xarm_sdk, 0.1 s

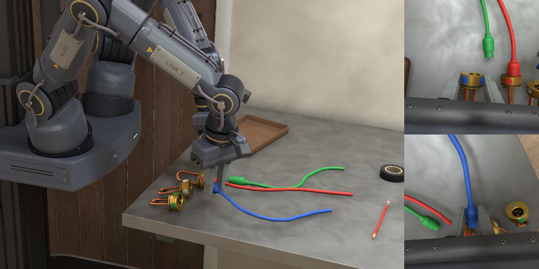R 486 -273 862, -9 12 -99, -64 -76 -4, 20. L 462 -128 864, 25 -8 -96, -19 -98 4, 37. Camera 780 -1534 1527, -23 89 -39, 96 27 4
right.set_servo_cartesian([485.7, -272.5, 861.9, -177.7, 8.4, -39.7])
right.set_gripper_position(158)
left.set_servo_cartesian([462.3, -128.3, 863.9, 177.8, -15.1, -10.4])
left.set_gripper_position(287)

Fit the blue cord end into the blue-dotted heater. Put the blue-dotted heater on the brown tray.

right.set_servo_cartesian([485.9, -273.5, 875.5, -169.1, 8.4, -39.0])
right.set_gripper_position(1)
left.set_servo_cartesian([461.6, -138.2, 881.5, 169.6, -12.4, -11.7])
left.set_gripper_position(3)
